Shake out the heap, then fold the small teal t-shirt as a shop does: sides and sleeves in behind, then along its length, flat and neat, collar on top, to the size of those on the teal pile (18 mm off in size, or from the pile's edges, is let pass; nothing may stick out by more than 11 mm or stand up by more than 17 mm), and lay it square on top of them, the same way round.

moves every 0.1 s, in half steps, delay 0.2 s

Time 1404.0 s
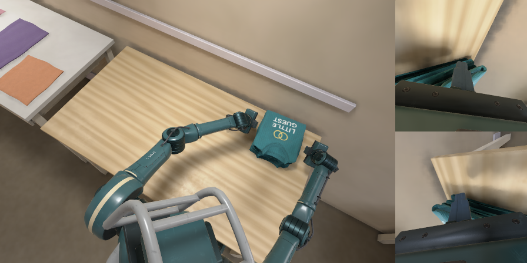C562 R647747360515578560464561430000e596707265 L585745397553574542535436568000e489694342

hold
R497498503 L503500499
R492496504 L507500498
R489494507 L510498497
R490496505 L510498495
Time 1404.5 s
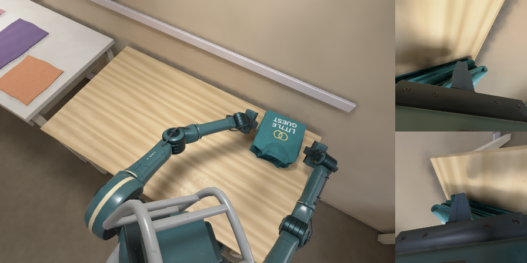C562 R646746361515578560464561430000e596707265 L585745396553574542535436568000e489694342

R489494507 L508498494
R488494504 L508498496
R490496505 L508496496
R492498504
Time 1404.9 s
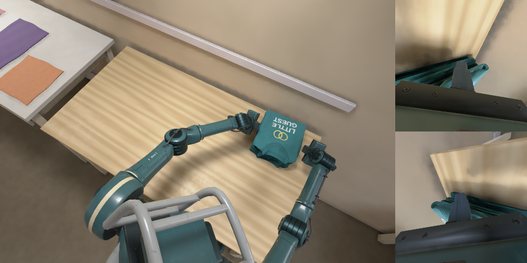C562 R644745362516578560464561430000e595708266 L587745396553574542535436568000e491693340

R494496504 L505498498
R495496502 L505498498
R495496502 L506496496
R495496502 L505498498
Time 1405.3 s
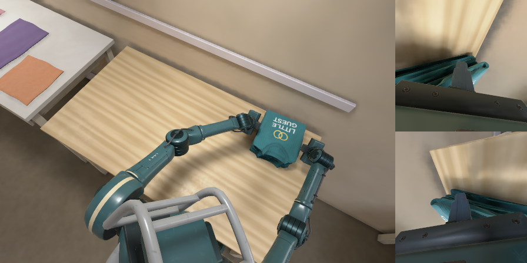C562 R642744363516578560464561430000e595708266 L589744395553574542535436568000e493693340

R492496504 L505498498
R492496504 L505498498
R492498504 L507498498
R494498504 L508500496
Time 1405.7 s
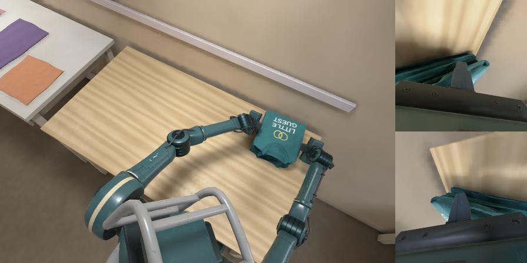C562 R641744363516578560464561430000e595709266 L590744394553574542535436568000e494692339

R492500504 L508500496
R492500504 L506500496
R492500504 L508498496
R492498504 L508498496
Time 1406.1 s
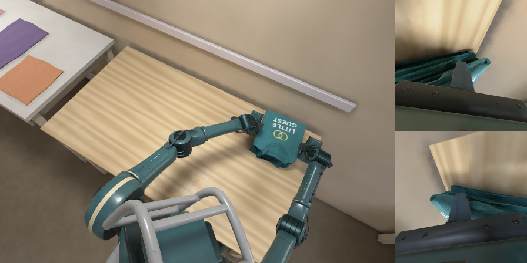C562 R640743364516578560464561430000e594709266 L591744394553574542535436568000e495692338

R492500504 L508500496
R492500504 L506500496
L506500496
hold
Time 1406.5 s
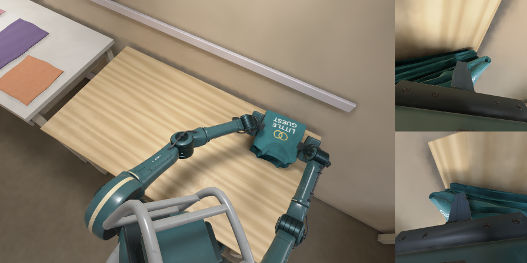C562 R638743365516578560464561430000e593709267 L592743393553574542535436568000e497691337

hold
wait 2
R504502499 L500500500
R508502496 L497500501
R510500495 L494500504
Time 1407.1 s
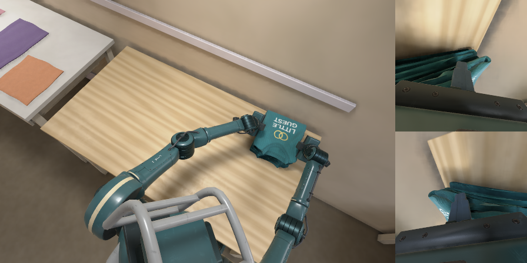C562 R638743365516578560464561430000e593709267 L593743393553574542535436568000e497691337

R510500495 L492502506
R510500495 L490500505
R510498495 L490500503
R510498495 L492500504
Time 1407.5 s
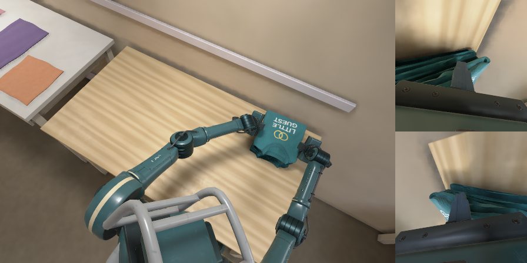C562 R639743364515578560464561430000e594709266 L592743393553574542535436568000e496692337

R510498497 L492500504
R510500497 L492500504
R510500495 L492500506
R511500493 L490498505
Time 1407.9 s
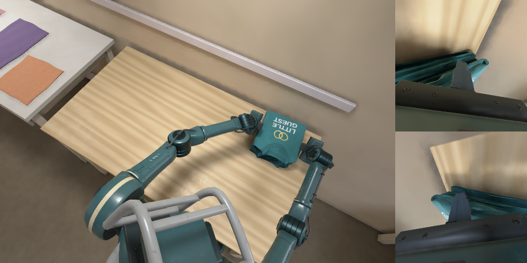C562 R642743363516578560464561430000e595708266 L590743394553574542535436568000e493692339

R513496494 L487496506
R513496494 L487496506
R513496492 L489496507
R513496492 L489496507
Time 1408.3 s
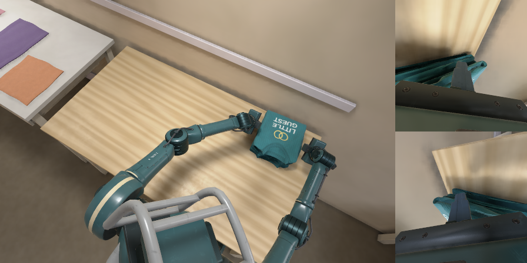C562 R644742362516578560464561430000e596707266 L587743395553574542535436568000e490692341

R512492491 L488494504
R502480488 L489482494499498502500
R491468484497500501500 L491468482499496504500
R485462482 L494458475500498506500
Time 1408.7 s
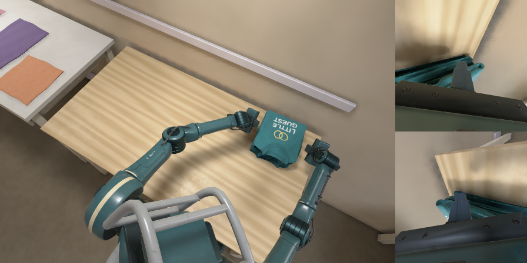C562 R647741360516578560464561430000e597707264 L585742396553574542535436568000e487692344

R485460482497500503500 L492458474500498506500
R486460480497500503500 L494460475498496506500
R485458482497500503500 L493460476498496506500
R485460482 L493458476498496506500
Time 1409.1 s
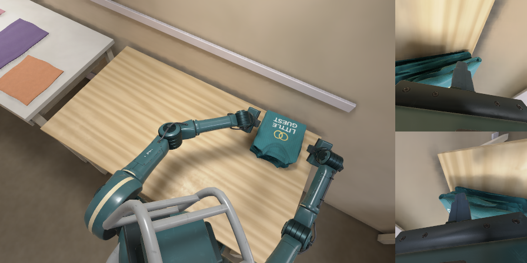C562 R644733356515580559463559429000e599708261 L584733391549576543536438569000e485688346

R485460482497500501500 L494460475498496506500
R486462480495500502500 L494460475498498506500
R485464482 L495462477500498506500
R491476490497498501500 L496478486
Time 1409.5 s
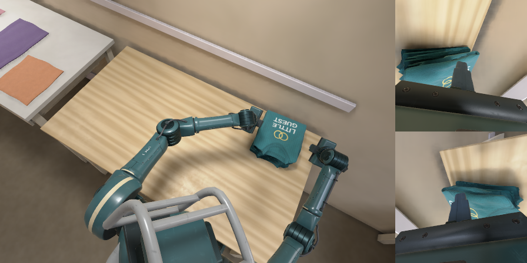C562 R640724352514581557462557427000e601708260 L582724386544578543536440571000e484684348

R497492497 L500492494
hold
hold
hold
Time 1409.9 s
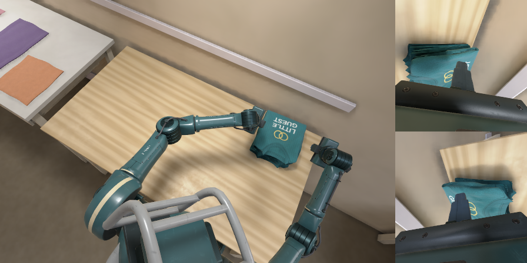C562 R639720350513582555462556426000e601707259 L582720383542579544537441572000e484682348

hold
hold
L501500498
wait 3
R501514509501502498500
R502526518502502494500
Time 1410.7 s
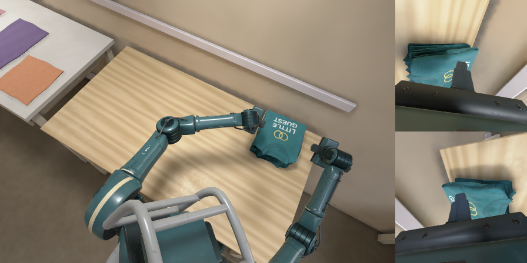C562 R639720350513582555462556426000e601707259 L582720383542579544537441572000e484682348

R503532522502502494500
R502532524504502495500
R503532522502504494500
R503532520502504494500
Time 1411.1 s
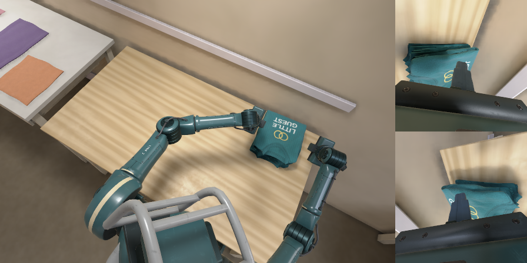C562 R639726354517581557463558428000e599708261 L582720383542579544537441572000e484682348

R503530522503504492500
R502532520502502494500
R500526513
R501520504
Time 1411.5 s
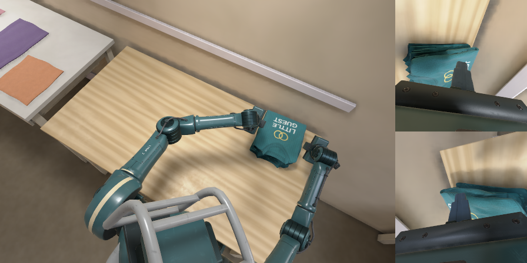C562 R640733359521579557464561429000e597710263 L582720383542579544537441572000e484682348

R499516502
R497516501
R497516501
R500518500
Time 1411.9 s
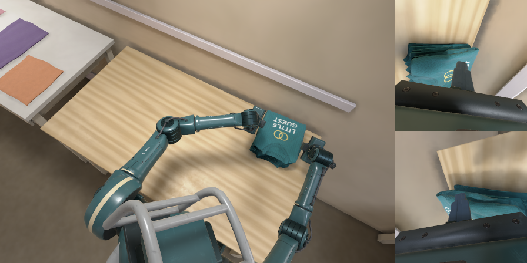C562 R640736360522579557464561430000e596710263 L582720383542579544537441572000e484682348

R500518500
R498516499
R496512501
R495506502
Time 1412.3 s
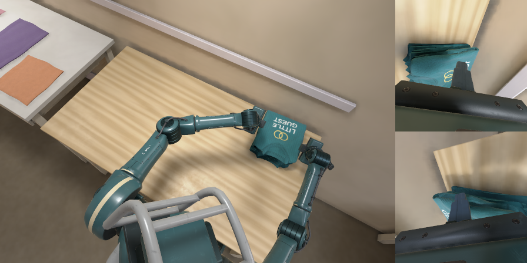C562 R640741360522579557464561430000e595712262 L582720383542579544537441572000e484682348

R494502504e489506502
R494502504
R492502504
R492502504
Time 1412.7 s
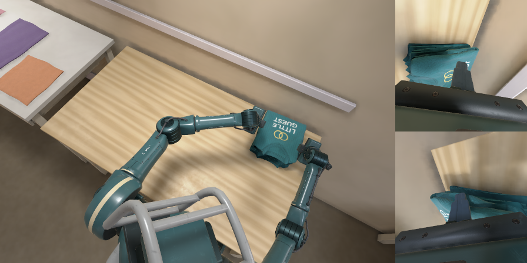C562 R638742360522579558464561430000e594713263 L582720383542579544537441572000e484682348

R493502502
R495502502
R494502504
R494502504
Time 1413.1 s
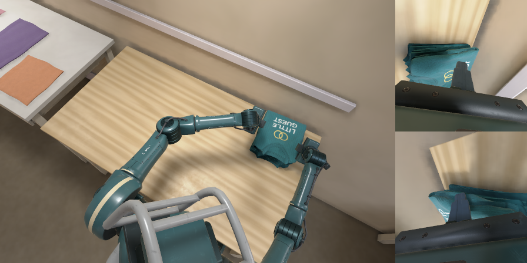C562 R637742361522579557464561430000e593713263 L582720383542579544537441572000e484682348

R495502502
R495502502
R495502502
R495502502
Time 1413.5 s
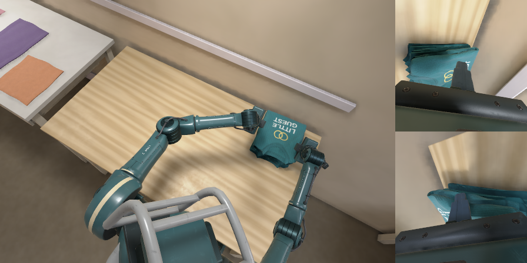C562 R636742362522579557464561430000e593713264 L582720383542579544537441572000e484682348

hold
R497502501
hold
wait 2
R497502501
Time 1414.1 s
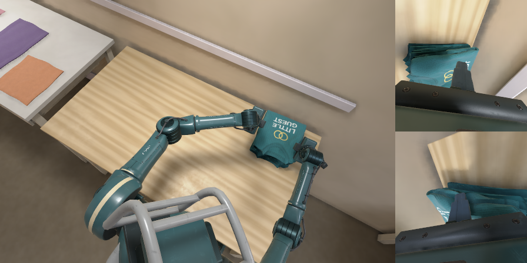C562 R635742362522579558464561430000e592713264 L582720383542579544537441572000e484682348

R495502502
R495504502
R495504502
R495504502
R492504504500500500500
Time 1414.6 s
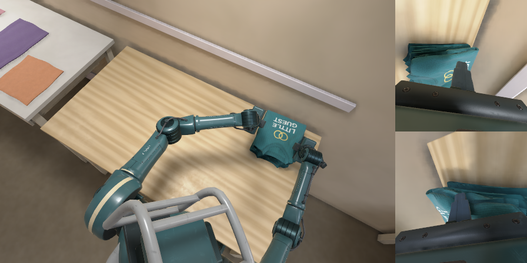C562 R634742362522579558464561430000e592714264 L582720383542579544537441572000e484682348

R492504506
R490504505
R492504506
R492504504
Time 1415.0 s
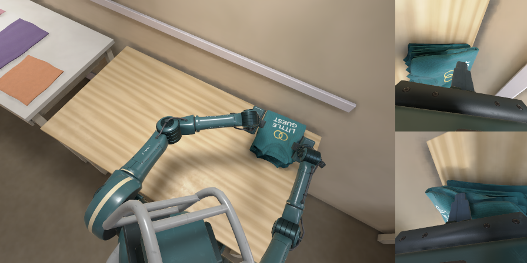C562 R633743363522579558464562430000e591714264 L582720383542579544537441572000e484682348

R492504504
R492504504
hold
R497504501
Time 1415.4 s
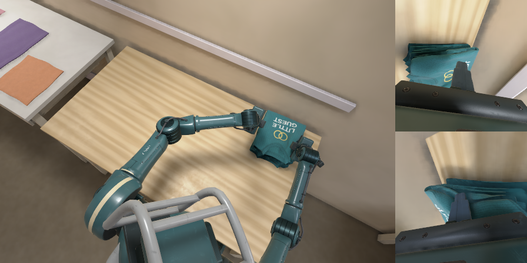C562 R632742364522579558464562430000e591714265 L582720383542579544537441572000e484682348

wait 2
R500500500
R500498500
R500496500
R502494501
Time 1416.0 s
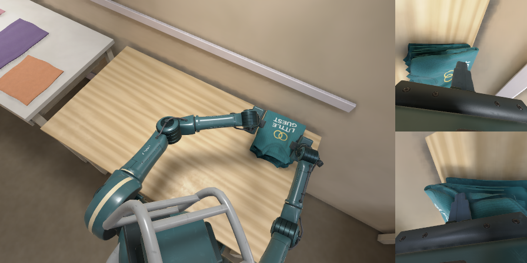C562 R631742364522579558464561430000e591714265 L582720383542579544537441572000e484682348

R503494499
R503494499
R505492498
R508492496
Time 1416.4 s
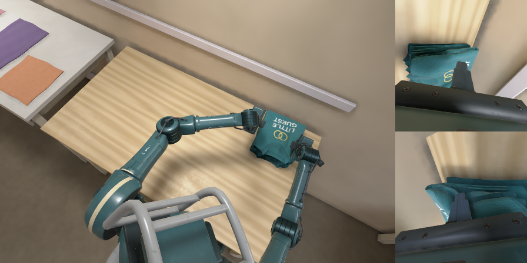C562 R632741364522579558464561430000e591714265 L582720383542579544537441572000e484682348

R510492495
R510492495
R508492494
R508492494
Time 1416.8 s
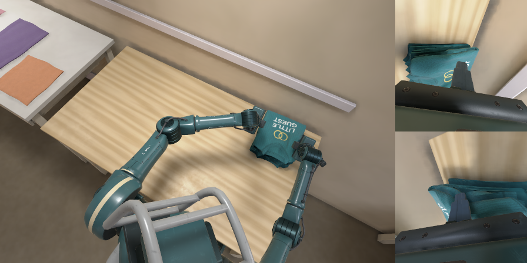C562 R634740363522579558464561430000e592713264 L582720383542579544537441572000e484682348

R511492493
R511492493
R508494494
R508492494
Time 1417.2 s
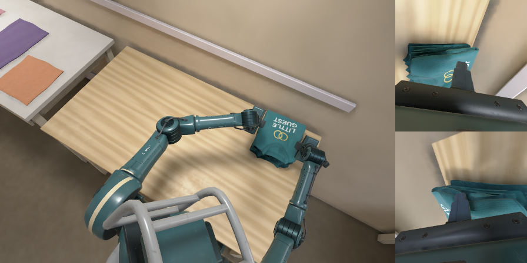C562 R636738361522579558464561430000e593713264 L582720383542579544537441572000e484682348

R512488491
R515482488
R515482486
R515482486
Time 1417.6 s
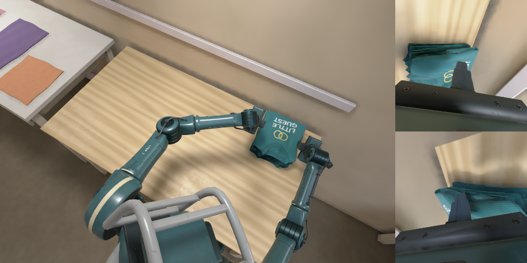C562 R638735360522579558464561430000e595712263 L582720383542579544537441572000e484682348

R515482488
R513478488
R506474483499500504500
R498470482498498506500
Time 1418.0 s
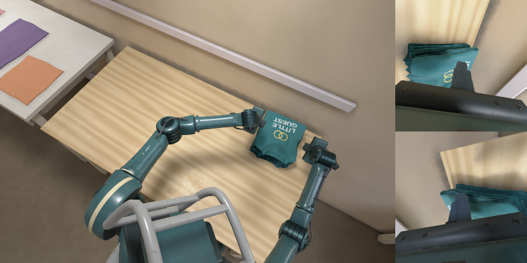C562 R641731357522579558464561430000e597711261 L582720383542579544537441572000e484682348

R492466480497496508500
R492466480497496508500
R492466480497496508500
R491470482497496508500
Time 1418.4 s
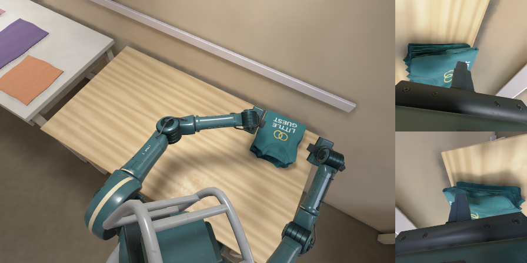C562 R640724353517581557463558428000e599709260 L582720383542579544537441572000e484682348

R493480489
hold
R500500500
hold
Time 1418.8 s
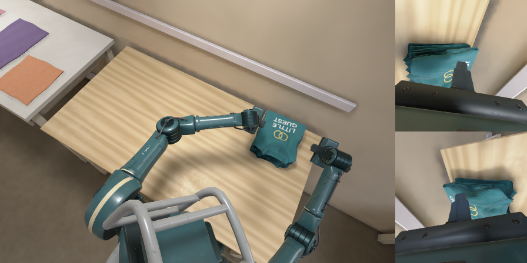C562 R639720350513582556462556427000e601708260 L582720383542579544537441572000e484682348

R497500497500500500540
R482502485508500494540
R465506468516500491540
R455508459519502488539
R453506460522502486500
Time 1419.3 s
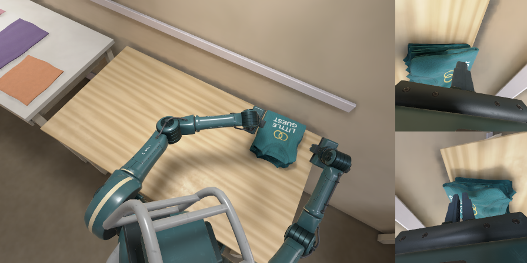C562 R636720348515579559464560429015e600714254 L582720383542579544537441572000e484682348

R451506459522500486500e469564432
R451506459521500488500
R453506460521502488500
R456508463521502488530
